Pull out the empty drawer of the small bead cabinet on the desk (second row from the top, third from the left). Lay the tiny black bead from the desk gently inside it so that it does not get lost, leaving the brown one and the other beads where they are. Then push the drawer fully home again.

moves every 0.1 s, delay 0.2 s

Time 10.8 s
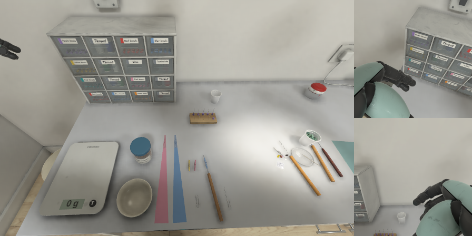C550 R569535288429565527527489596043t513500602i513575600m505537562e632562216 L427532310568569524560466428064t513499605i518424606m503422605e367526231

R512530510499497488500t500510492i501490496 L515518522512501513500t500488500i500510500m500512500
R512532511499496487500t500509497i501490499 L517518522513502513500t500488500i500511500m500512500
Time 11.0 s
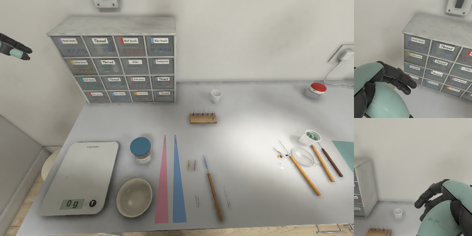C550 R571541290434570525523488596032t513508594i513568592m505537562e632563214 L430536314562573529562477425052t513492605i518426606m503429605e368529237

R512532511499496487500t501511499i501489500 L517517521514502514500t500489500i500511500m500512500
R512532510498496487500t501510500i500495501 L517516520514501514500t500491500i500511500m500505500
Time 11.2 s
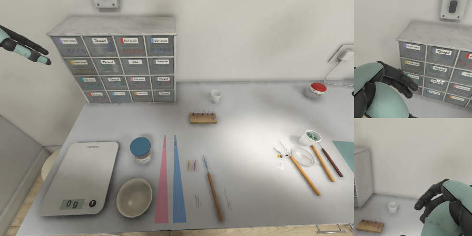C550 R574549293440577522519487597023t513514591i514561591m505537562e631563212 L433540320555576535562491422037t513485605i518434606m504437605e369533244

R512532510498496487500i501495500 L518516519514501513500t500497500i500507500m500505500
R512532511499496487500t501505500 L518516517514501513500i500503500m500501500
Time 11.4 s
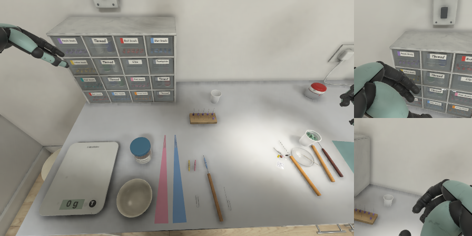C550 R577557295447583519515487598014t514520591i514556592m505537562e631563210 L437544325547578543562506422025t513479605i518441606m504442605e371537250

R512532511499496487500t500498499i501495498 L517516515513501514500t500496499i500504499m500503499
R512532511499496487500t500496500i500499500 L516516514513501514500t500499500i500502500m500501500
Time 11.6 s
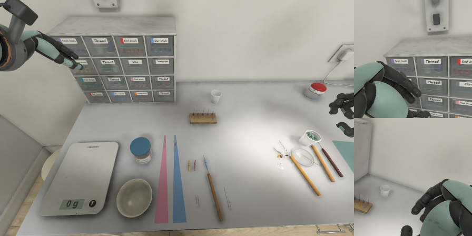C550 R580564298455588517510486599009t514524591i515554592m505537562e631562209 L441548329539577550560520422022t513478605i518444606m504444605e373541256

R512532511499496487500t500502500 L516516513514501514500t500497499i500503499
R511532510499496487500t500504499i500496499m500500499 L515516511514501514500t500499500i500499500
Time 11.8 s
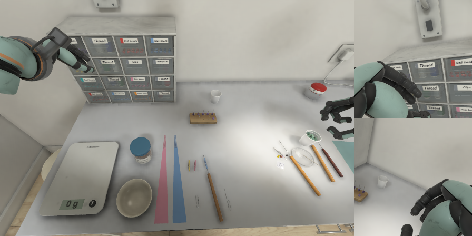C550 R583572300463592514505486599010t514522590i515552591m505537562e631561209 L444552333532576557556534424018t513476604i518446605m504445605e377546262

R511532510499496487500t500500499i500501500m501500500 L514515510513501514500t499500500i500499500
R511532510499496487500t500501500i500501500m500500501 L513514510513501514500t500501501
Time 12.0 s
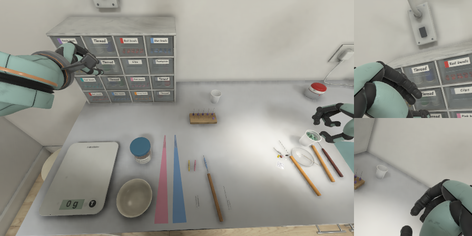C550 R586580303472595512501487599008t514524591i515552591m505537562e632559210 L447555336524572565551547428017t513476604i518446605m504445605e380551266

R511532510499497487500m500500501 L512513510513501513500t500501500
R510530508498497487500 L511513510514502513500
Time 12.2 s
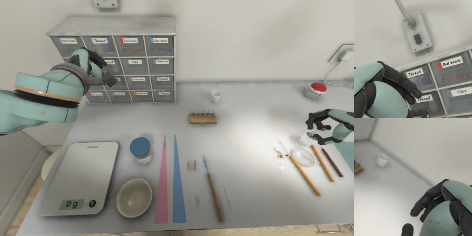C550 R589587305481598511496488599009t514524590i515553591m505537562e632557212 L450559338517568571545559433018t512476604i518445605m504445605e383555269

R507527506498498487500 L510513510514502514500
R503524502498499487500e499477520 L508512510514501514500
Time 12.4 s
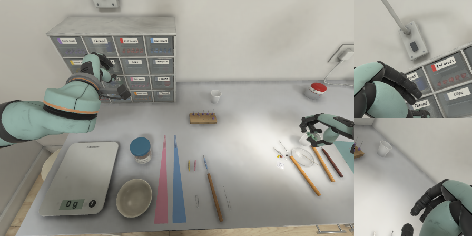C550 R591595307490599509493491599007t514525591i515553591m505537563e632555214 L453562341511562578537570439019t513476604i518445605m504445605e385559271

R500522498497500487500e498472521 L507511510514501513500
R498518495497501488500e497474521 L508511509513502513500
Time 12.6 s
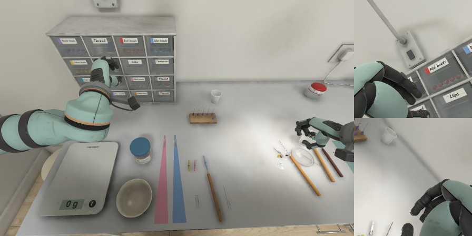C550 R593601308500600507491493599007t514525591i515553591m505537563e632550218 L455565344505554584529580447019t513477604i518445605m504445605e387562272

R498514495497501490500 L508511509513502513500
R498509495498501493500 L507509509513502512500
